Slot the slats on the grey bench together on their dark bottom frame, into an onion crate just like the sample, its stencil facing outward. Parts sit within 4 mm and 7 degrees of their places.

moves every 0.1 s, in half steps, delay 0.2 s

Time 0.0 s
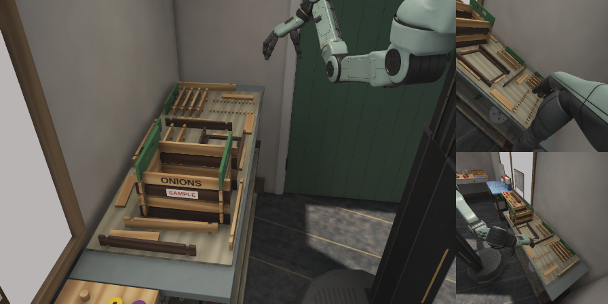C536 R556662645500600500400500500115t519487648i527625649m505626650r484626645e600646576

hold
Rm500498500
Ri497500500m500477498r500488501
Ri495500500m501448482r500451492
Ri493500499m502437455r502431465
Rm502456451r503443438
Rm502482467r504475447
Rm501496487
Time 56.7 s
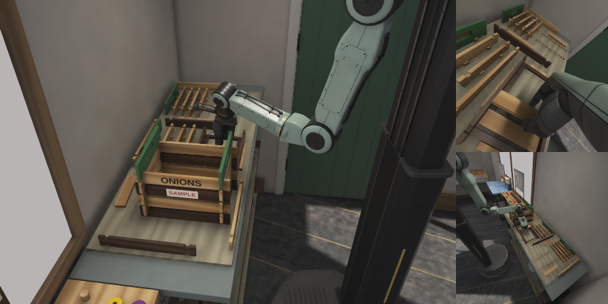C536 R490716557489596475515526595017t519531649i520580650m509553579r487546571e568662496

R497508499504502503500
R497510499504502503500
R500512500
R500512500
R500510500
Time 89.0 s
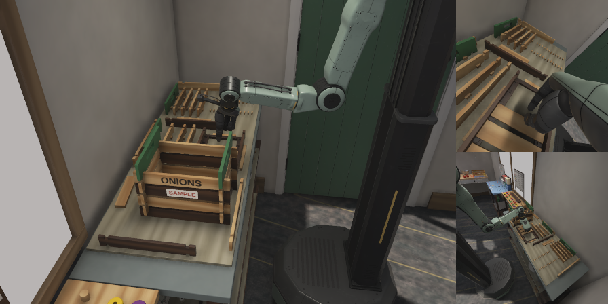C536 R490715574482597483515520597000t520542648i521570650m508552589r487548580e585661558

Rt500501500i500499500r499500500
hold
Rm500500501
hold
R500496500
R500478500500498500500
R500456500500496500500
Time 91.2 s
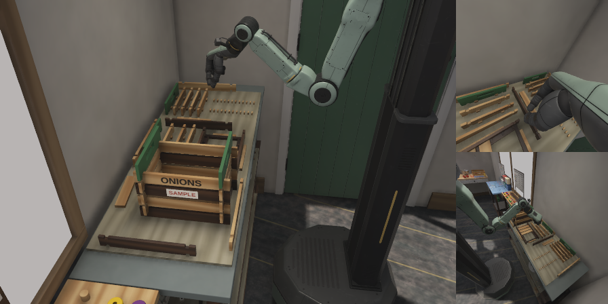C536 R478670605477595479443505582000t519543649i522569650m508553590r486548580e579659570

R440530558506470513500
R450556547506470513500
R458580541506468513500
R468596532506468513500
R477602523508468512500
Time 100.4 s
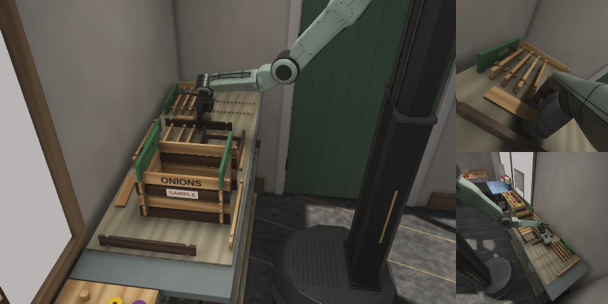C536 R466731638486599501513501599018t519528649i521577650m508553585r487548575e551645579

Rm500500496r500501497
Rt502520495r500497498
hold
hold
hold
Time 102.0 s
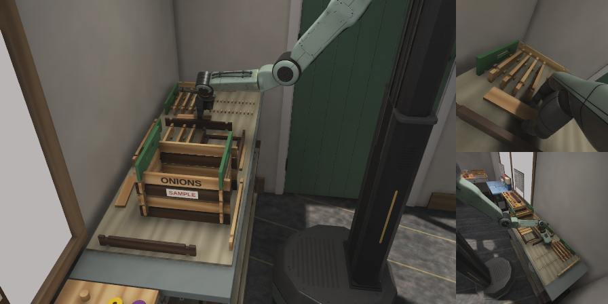C536 R467726637486599501513501599018t518528649i521577650m508553579r487545571e554648577

R537466433490500500500
R548478411486500497500
R556488398485500496500
R559496391483500497500
R559500391482502498500
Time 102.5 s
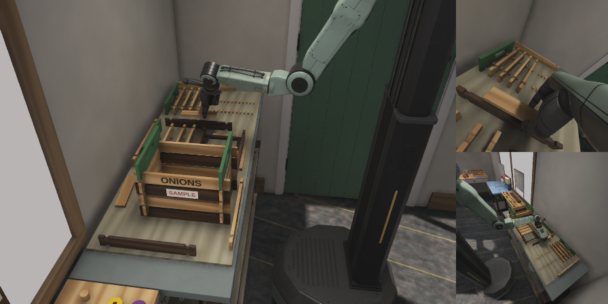C536 R476716620486599494514508599018t518528649i521577650m508553579r487545571e569656568

R558502394483502497500
R556502398483500497500
R547502409485500496500
R539502427488500496500
R529502446
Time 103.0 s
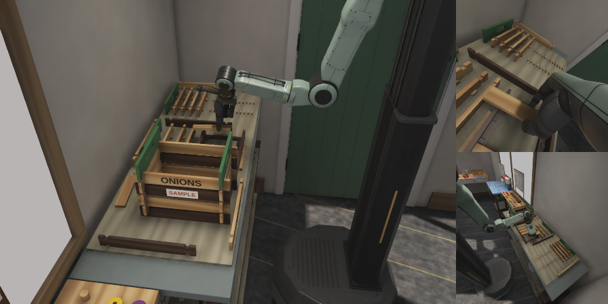C536 R492716591487597480515522596018t518528649i521577650m508553579r487545571e585661561

R520502462
R510500479
R503500493497500499500
hold
hold
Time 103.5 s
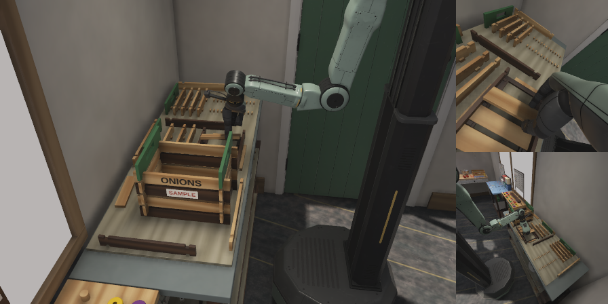C536 R498716580489597477515525596018t518528649i521577650m508553579r487545571e590662560

hold
R502506503498500504500
R503510505496500508500
R505510504497500509500
R504510502497500507500
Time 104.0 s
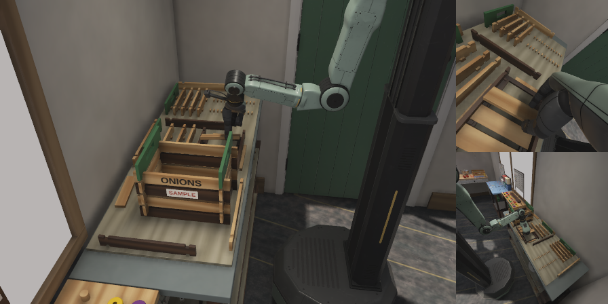C536 R498717580487596475515527595018t518528649i521577650m508553579r487545571e592662560

R501512502
R498510501
R497510499
R496508501501500502500
R494504502
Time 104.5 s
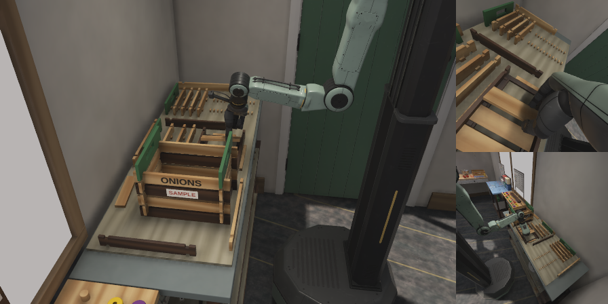C536 R498720580483595473514529595018t518528649i521577650m508553579r487545571e593663560

R496506501
R500510500
R500510500501500502500
R500512500501500504500
R502512499501500504500
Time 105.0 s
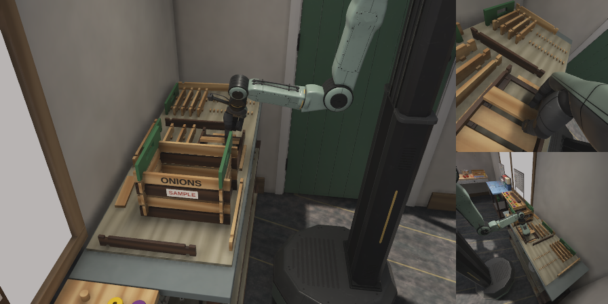C536 R498722581483595473514529595018t518528649i521577650m508553579r487545571e593663560

R503510501501500504500
R504510499502500506500
R504510499502500506500
R502510499501500504500
R500510500499500503500
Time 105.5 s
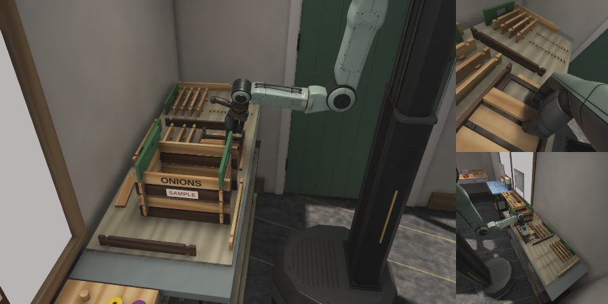C536 R498725580478594474512529595018t518528649i521577650m508553579r487545571e597663559

R503510501
R503508501503500501500
R500506500506500501500
R500504500507500500500
R501502502506500498500
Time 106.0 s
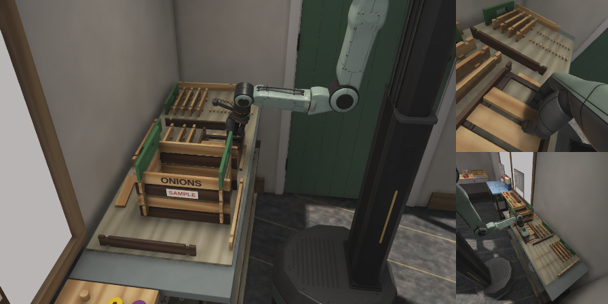C536 R498727581477594476512527595018t518528649i521577650m508553579r487545571e598663559

R501502502
hold
hold
Rt501512498i502489497
R500504500t500502500i500498500
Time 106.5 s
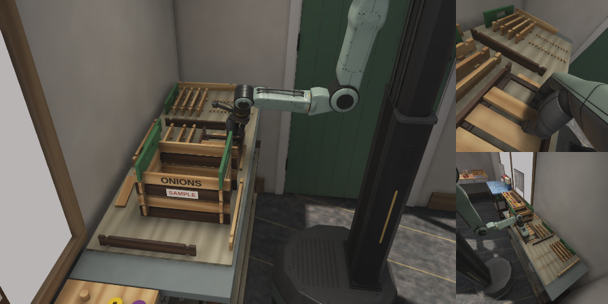C536 R498727581477595478512525596018t519527649i521577650m508553579r487545571e598663559

Rt500499500i500501500
R500502500
Rt500499500i500500499
R500498500i500501500
R500494500t500496500i499504500
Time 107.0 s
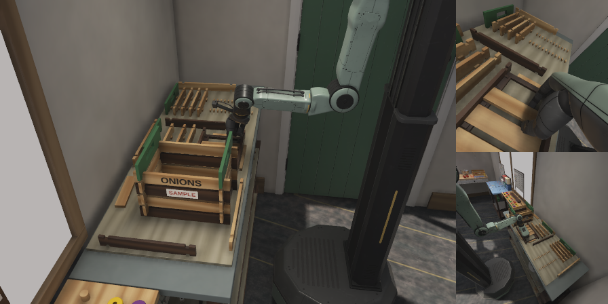C536 R498728581477595478512525596021t519525649i521579650m508553579r487545571e598663559

R500490500t501494499i499510500m500499504r500501504
R500486500t501497500i499508500m500498505r500501505
R500486500t501501500m500498505r500502506
R500490500t500503500m500501506r500502505
R500496500t500503500
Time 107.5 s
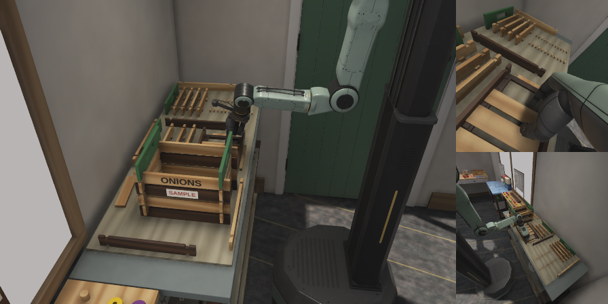C536 R498725581477595479512524596030t519521649i520588650m508551583r487546575e598663559

Rm500500503r500501502
Rm500500502
R500498500
R496482501m500501501
R493468500
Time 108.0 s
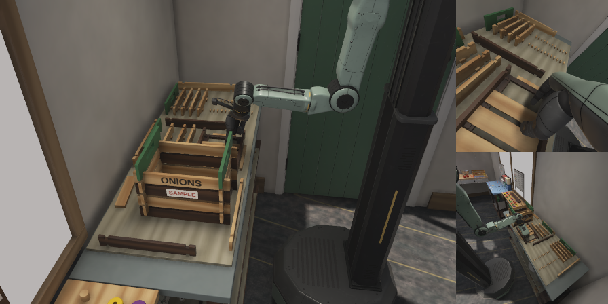C536 R498724581477595479512524596027t520524649i520588650m508552589r487548579e598663559

R494476499502500499500
hold
hold
hold
R480498499501496502500t500503500i500498500
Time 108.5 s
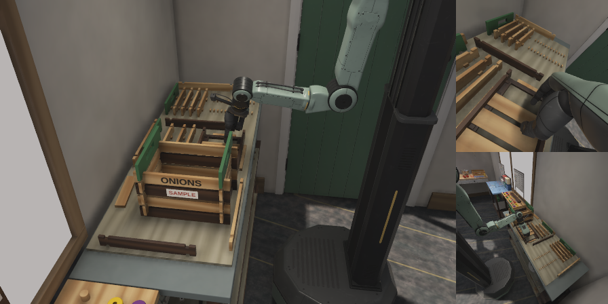C536 R497720581478595479512524596027t520524649i520588650m508552590r487548579e597663559

R457496498504490502500t500506500i500495500
R441494495508480502500t500509500i501492500
R428494491511470502500t500510500i501490500
R423494490514460503500t500505500i500495500
R419492492518454505500t500504500i500495500
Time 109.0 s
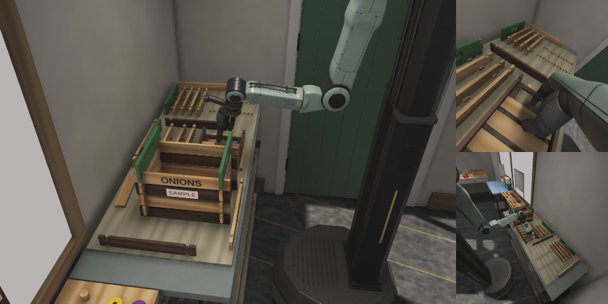C536 R485719580479596481497518598014t520533649i521580650m508552590r487548580e588662559

R417492492517452507500t500502499
R416492490517452507500t500508498i501491498m500500498r500500498
R417494492519452506500t499502500i500498500m499500500r500500501
R416494490519452506500t500504499i501496499m500500499r500500499
R416492490516452506500t500498501i500502501m500500501r500500501
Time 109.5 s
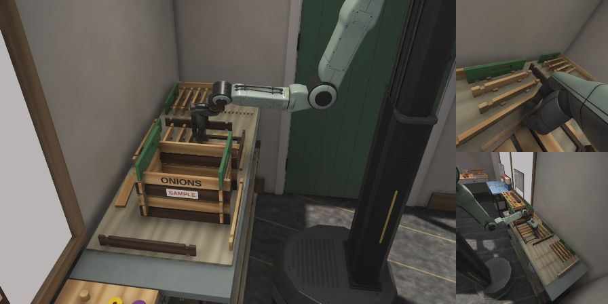C536 R462717578482598489454501589003t520540648i521572649m508552589r487548579e576659559

R417490492516452506500
R418492494519452506500
R417492492517452507500
R419492492517454507500
R422494493516456506500
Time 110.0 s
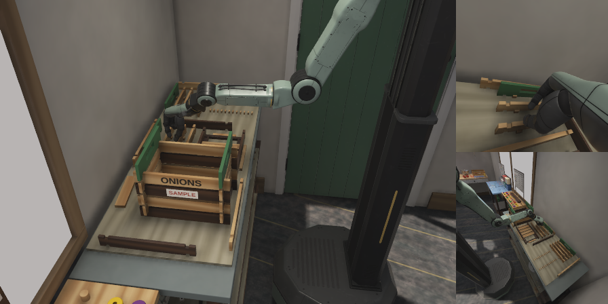C536 R439715575482598498419486557005t519538649i521574650m508552590r487548580e562654560

R429494493513462505500
R436492495509470506500
R451496495505482504500
R464496498501492502500
R482498498
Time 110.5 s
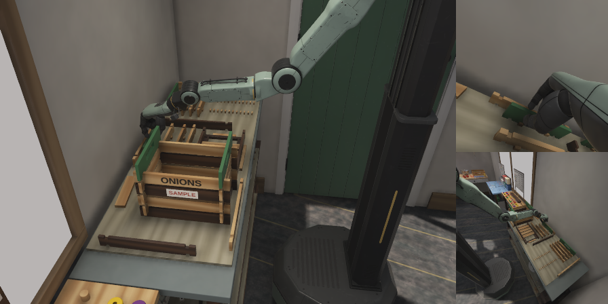C536 R420714574478598503406478528006t519538649i521574650m508552590r487548580e546644563

hold
R501500502501500502500
hold
R500500500
R499502498
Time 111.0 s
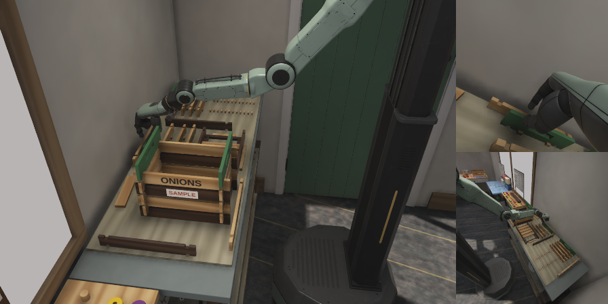C536 R418713574478597503406478526006t519538649i521574650m508552590r487548580e543642563

R499510498
R502520499
R501526502
R500526500
R500520500
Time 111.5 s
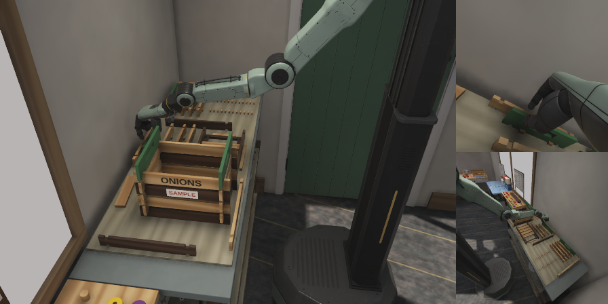C536 R418717574478597503406478526006t519538649i521574650m508552590r487548580e542641563

R500514500
hold
hold
hold
R502502499t500504500i500496500
Rt500506500i500495500
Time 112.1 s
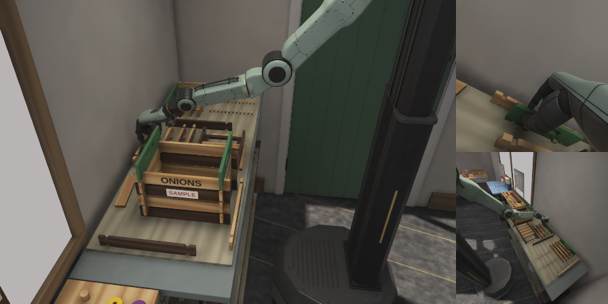C536 R418721574478597503406478527006t519538649i521574650m508552590r487548580e540640563

Rt500506500i500494500
Rt500505500i501494500
Rt501504499i501496499
Rt501510496i502490496m500500497r500500497
Rt502516494i503485494m500500496r500500496
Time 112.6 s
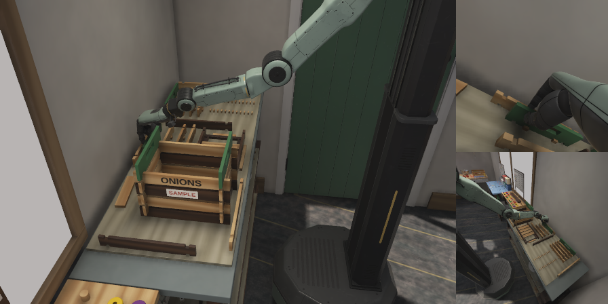C536 R418721573478597503406478527000t519543649i522569651m508552590r487548580e540640563

Rt501517494i502484494m500500496
Ri502484494m500500496r500500497
Rm500500496r500500497
Rt502516494m500500496r500500497
Rm500500496r500501497
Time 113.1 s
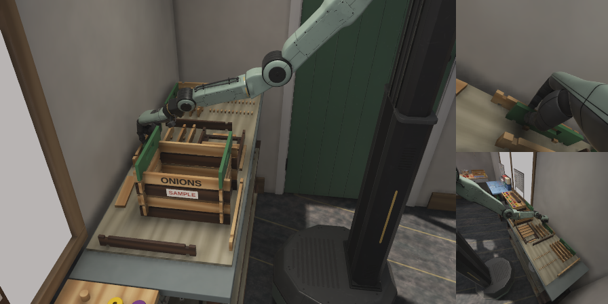C536 R418721573478597503406478527000t519544648i522568650m508553583r487548574e540640563

Rm500500496r500501497
Rr500497499
Rt502516495m500500499r500497499
hold
Rr500499500
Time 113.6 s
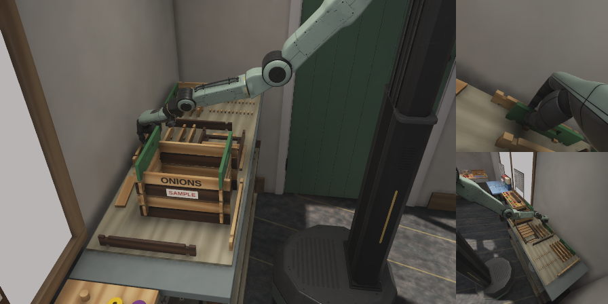C536 R418721573478597503406478527000t519544648i522568650m508553578r487547571e540640563

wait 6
R500498507
R502498513
R504498524
R504500534
R505500543
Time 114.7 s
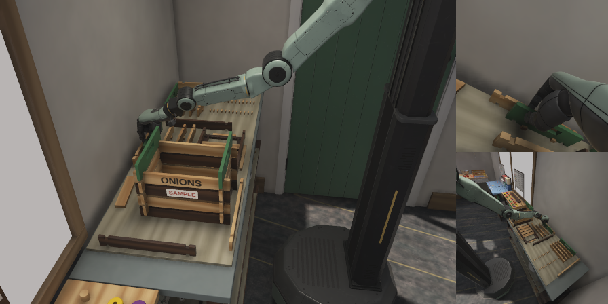C536 R418721576478597503406478527000t519544648i522568650m508553578r487546571e540640564

R507498549
R509498555
R507498556
R506500554
R508500553
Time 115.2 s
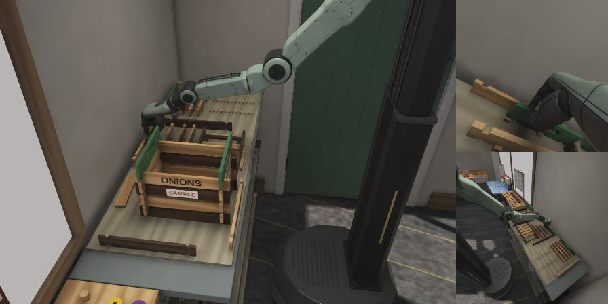C536 R420720590478597503406478527000t519544648i522568650m508553578r487546571e541640570

R507500546
R505500535
R503500525
R503500515
R501500509
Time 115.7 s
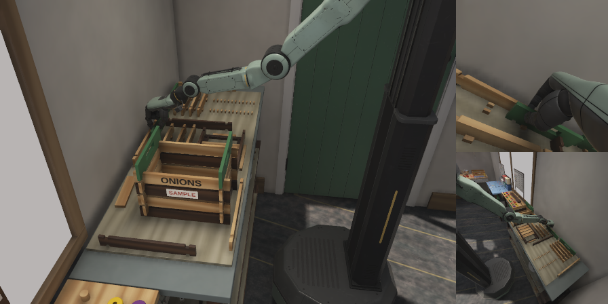C536 R422721601478597503406478527000t520544648i522568650m508553578r487546571e541639576

hold
R500500500
hold
Rt501512496i502488496
Rt501504499i501496499
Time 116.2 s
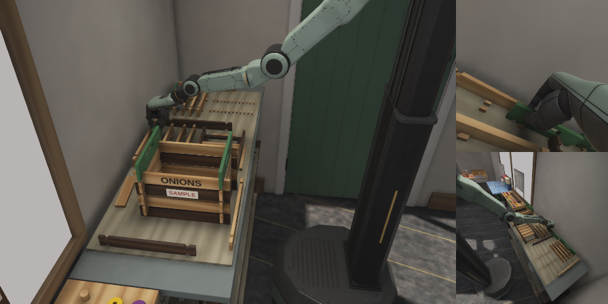C536 R422721602478597503406478527000t520544648i522568650m508553578r487546571e541639576

R500502500t500499500i500501500
hold
R500498500t500499500
Ri500501500
R500496500t500497500i499503500
Rt500496500i499505500
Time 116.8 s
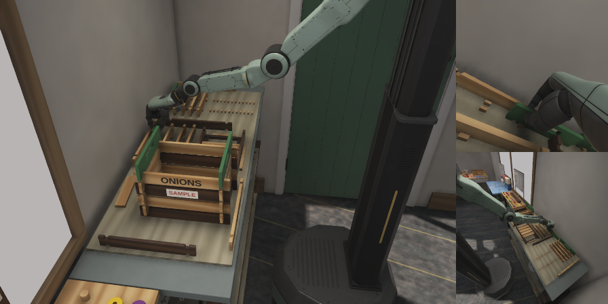C536 R422721602478597503406478527000t519542649i522570650m508553578r487546571e541639576

Rm500500501r500500501
Ri500502500m500500502r500501505
Rm500497505r500501505
R500498500t500499500i500501500m500500508r500502505
R500480500t500496500i499504500r500502504
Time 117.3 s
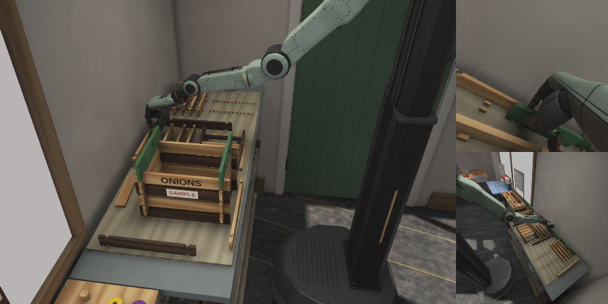C536 R422720602478597503406478527006t519538649i521574650m508552581r487546575e541639576

R501460497t500492500i499507500m500502504
R505448487497498499500t500490500i498509500m500500503r500501502
R511442470492498498500i499507500m500500502
R519444446484494499500
R523446424477490499500
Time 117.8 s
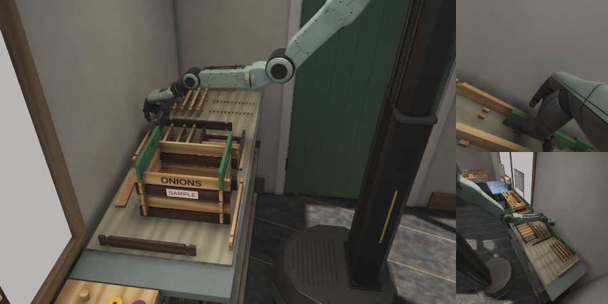C536 R423710599478598500406479527021t519528649i520584650m508552589r487549579e547644574

R523450406471488496500
R519450397466486497500
R507452393466486497500
R491452392466486497500
R472454396466486497500
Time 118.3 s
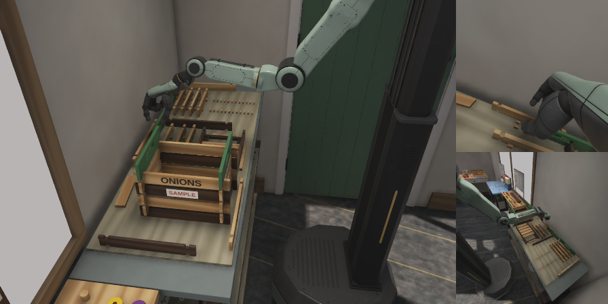C536 R428695573481594473403487521023t519527649i520585650m508553589r487549579e553649569

R457454399466486497500
R444456405466486497500
R438460414467488498500
R444466427474490498500
R455472439482494498500
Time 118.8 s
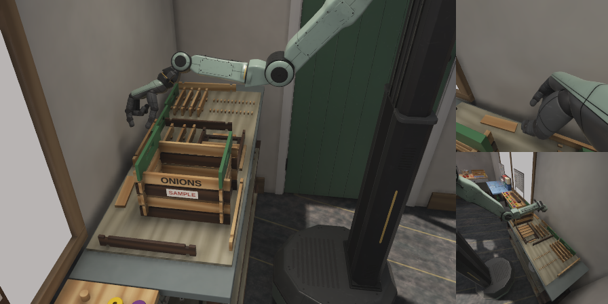C536 R417683545489582444401494511023t519527649i520585650m508553589r487549579e539639567

R467478455488498501500
R477484470494498502500
R489492484
hold
R498500501500502500500
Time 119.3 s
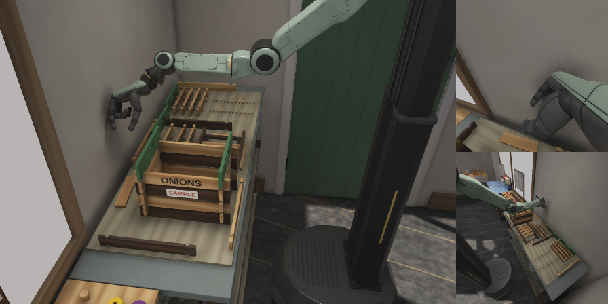C536 R409677533492576436400496508023t519527649i520585650m508553589r487549579e529630565

hold
hold
hold
R500506500
R500516500e500516500
R500528500e500532500
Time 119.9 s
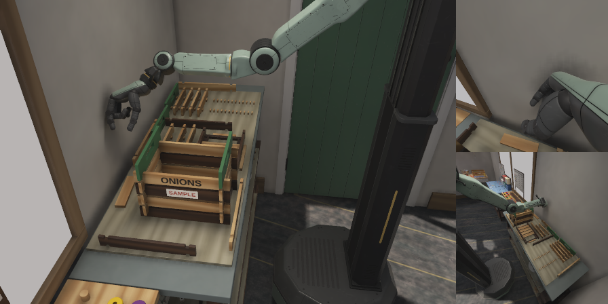C536 R409678533491576436400496509023t519527649i520585650m508553589r487549579e529630565

R500538500e500540500
R500544500e500540500
R500550500e498538501
R500546500e498538501
R500540500e500540500
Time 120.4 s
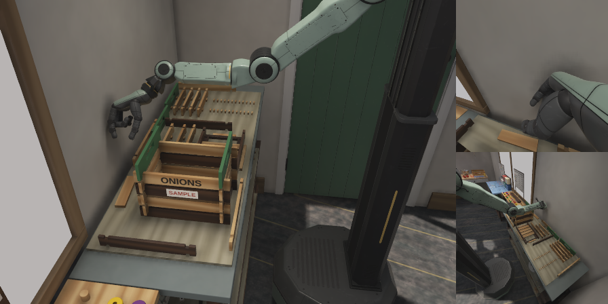C536 R409689533492576436400496508023t519527649i520585650m508553589r487549579e529640565

R500538500e500540500
R500538500e500540500
R500538500e500540500
R500538500e500540500
R501538502e500540500
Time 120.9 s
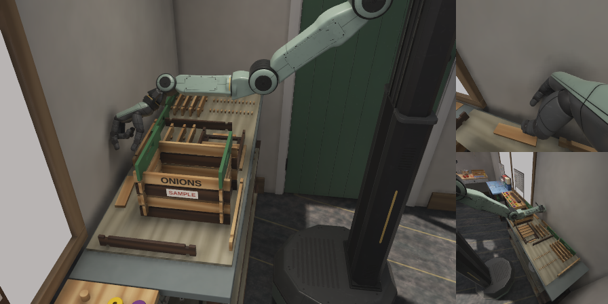C536 R409700533491576436400496509023t519527649i520585650m508553589r487549579e529650565

R501536502e500540500
R500538500e500538500
R500538500e500538500
R500536500e500538500
R500538500e500538500
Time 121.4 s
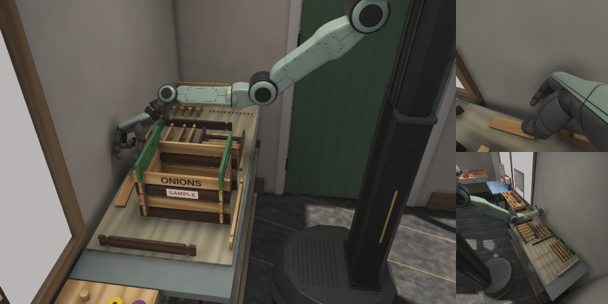C536 R409711533491576436400496509023t519527649i520585650m508553589r487549579e529661565

R500538500e500538500
R500536500e500538500
R500536500e500538500
R500532500e500540500
R500522500e500536500
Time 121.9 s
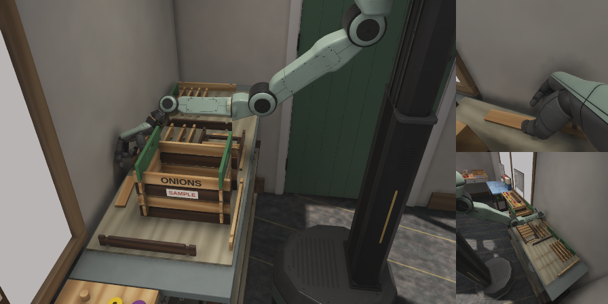C536 R409721533491576436400496509023t519527649i520585650m508553589r487549579e529672565

Re500518500
hold
hold
hold
hold
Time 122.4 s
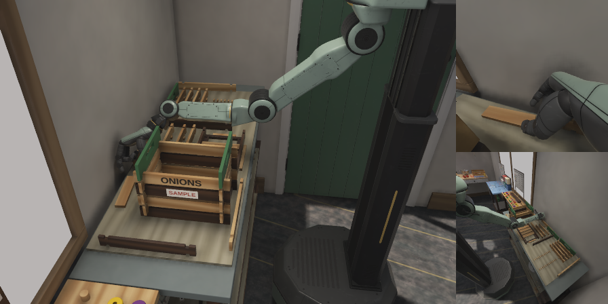C536 R409724533491576436400496509023t519527649i520585650m508553589r487549579e529676565

R500512500
R500522500500502500500
R500526500
R502524499
R500520500
R500516500
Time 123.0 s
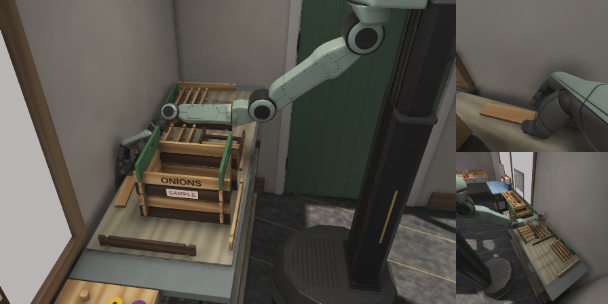C536 R409728533491576436401496509023t519527649i520585650m508553589r487549579e529676564

R500510500
R500506500
hold
hold
hold
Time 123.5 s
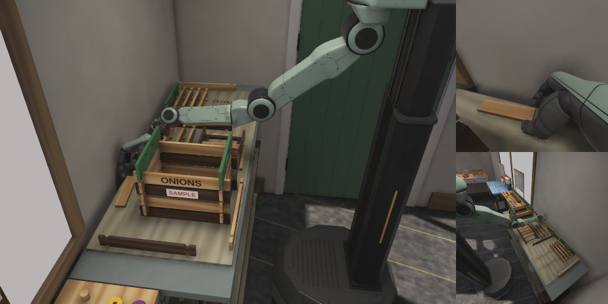C536 R409731533491576436401496509023t519527649i520585650m508553589r487549579e528675565

Rt500503500i500496500
Rt500506500i501493500
Rt500506500i501493500
R500502500t500502500i500498500
Rt500504499i501495499
Rt500508498i501491498m500500497r500500497
Rt500510498i501489497m500500496
Rt500511498i501489497m500500496r500500496
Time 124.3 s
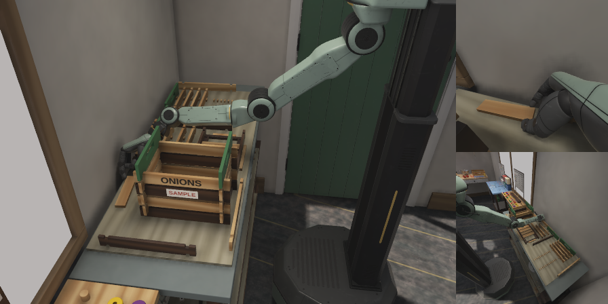C536 R409731533491576436401496509018t520530649i521580651m508553588r487549579e528675565

Rt500509498i501491498m500500496r500500497
Rt500510498i501491498m500500496r500500497
Ri501490498m500500496r500500497
Rm500500497r500498499
Rr500498499
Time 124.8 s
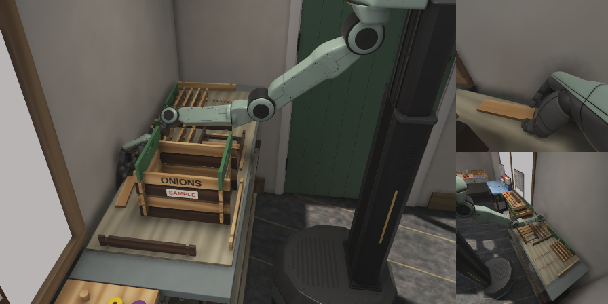C536 R409731533491576436401496509017t520530649i520580650m508553581r487549573e528675565

hold
Rr500499499
Rr500499499
Rr500499499
hold
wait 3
